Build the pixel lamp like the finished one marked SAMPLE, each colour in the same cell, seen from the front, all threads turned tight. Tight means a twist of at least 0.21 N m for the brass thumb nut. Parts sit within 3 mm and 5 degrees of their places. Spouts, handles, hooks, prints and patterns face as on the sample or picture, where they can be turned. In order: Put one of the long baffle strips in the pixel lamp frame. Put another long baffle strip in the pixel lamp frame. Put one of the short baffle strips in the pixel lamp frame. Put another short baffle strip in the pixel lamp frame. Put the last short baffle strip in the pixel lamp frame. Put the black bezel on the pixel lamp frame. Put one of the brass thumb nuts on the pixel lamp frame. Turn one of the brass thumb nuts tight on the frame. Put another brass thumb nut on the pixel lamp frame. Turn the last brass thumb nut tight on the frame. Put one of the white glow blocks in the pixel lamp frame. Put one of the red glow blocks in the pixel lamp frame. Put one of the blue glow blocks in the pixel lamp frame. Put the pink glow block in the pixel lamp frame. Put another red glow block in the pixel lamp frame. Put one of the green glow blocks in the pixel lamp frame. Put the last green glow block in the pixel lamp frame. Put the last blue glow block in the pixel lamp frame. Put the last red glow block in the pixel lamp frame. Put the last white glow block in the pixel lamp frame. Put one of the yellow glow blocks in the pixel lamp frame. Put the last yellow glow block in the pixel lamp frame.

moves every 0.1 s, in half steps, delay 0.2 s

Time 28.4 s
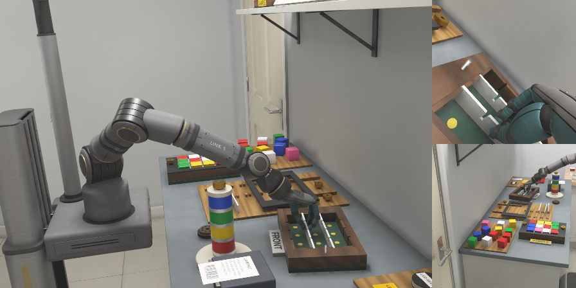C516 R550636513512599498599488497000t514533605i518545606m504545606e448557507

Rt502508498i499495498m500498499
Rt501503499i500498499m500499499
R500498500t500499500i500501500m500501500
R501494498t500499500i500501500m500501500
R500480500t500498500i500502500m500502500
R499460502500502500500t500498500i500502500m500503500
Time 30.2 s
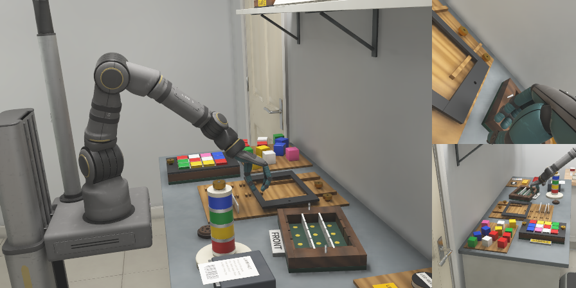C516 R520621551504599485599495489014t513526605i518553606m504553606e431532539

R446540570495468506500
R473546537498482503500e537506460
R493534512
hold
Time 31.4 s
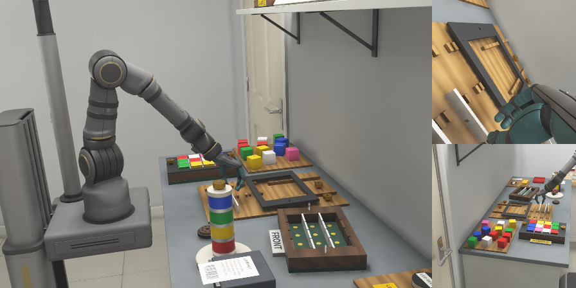C516 R505630571504598480599500517014t513526605i518553606m504553606e428530544

R500530500
R500524500
hold
hold
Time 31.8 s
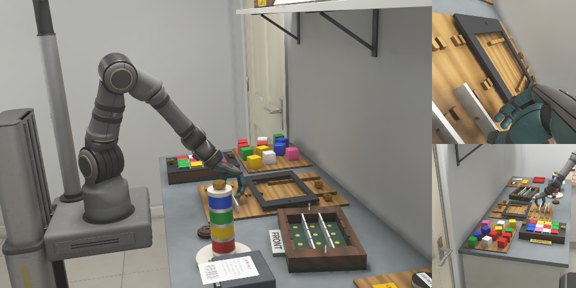C516 R505636571504598480599500517014t513526605i518553606m504553606e436533539

hold
hold
Rt500507500i500493500m499494500
hold
Rt500508499i500492499m500494499
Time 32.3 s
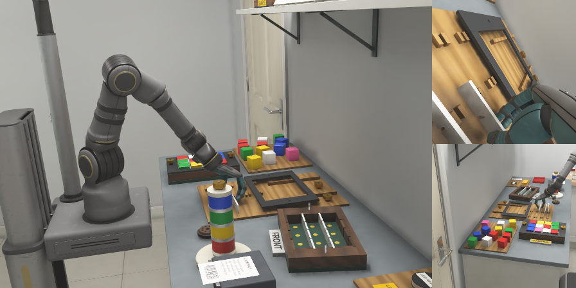C516 R505638571504598480599500517014t513526605i518552606m504553606e437534538

Rt500507499i500493499m500494499
Rt500504499i500497499m500499499
Rt501508497i500495498m500498499
Rt501511496i499494497
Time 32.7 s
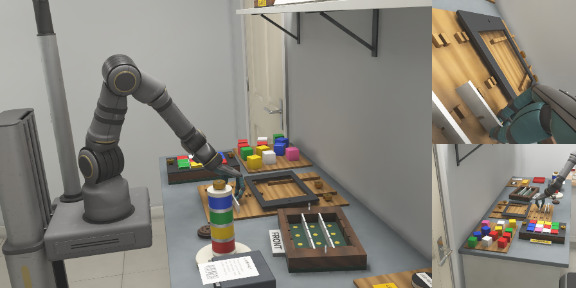C516 R505638571504598480599500517001t512532605i518545606m503546606e437534538

hold
Ri499493498m500496499
Rt501509497
R501492498
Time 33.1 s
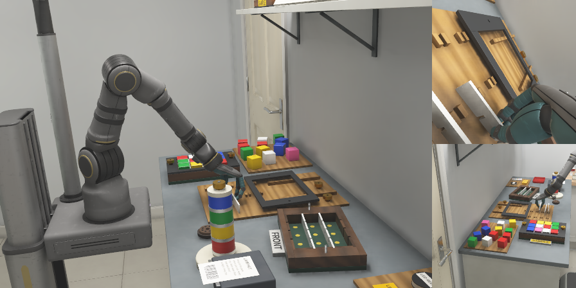C516 R505638571504598480599500517000t512533605i517545606m503547605e437534538

R501480498
R501458498
R501436498
R500428497499500502500
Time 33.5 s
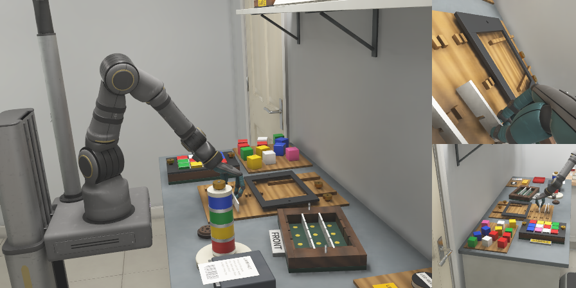C516 R505636571504598480599500517000t512533605i517545606m503546606e436533538

R500430500
R502436501500500500500
R505438504
R502444501
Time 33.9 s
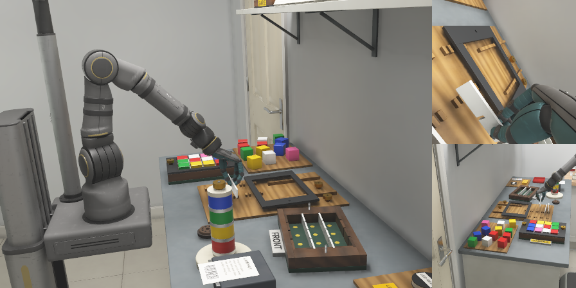C516 R504624570503598479599501517000t512533605i517545606m503546606e421529551

R501454498
R501472498
hold
hold
